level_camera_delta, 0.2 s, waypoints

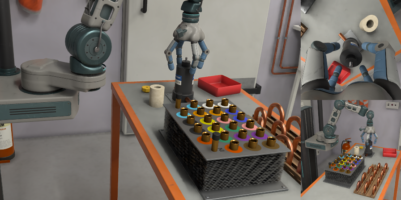R 152 392 1318, 0 100 0, -34 0 94, 90, tips 0 -54 157, 55 0 158, 0 55 157, -55 0 157. Base. Camera 531, 2 38 93, 100 -6 0

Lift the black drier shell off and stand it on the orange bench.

R500525500500500500491t500505500i495500500m500495500r505500500 B500500500
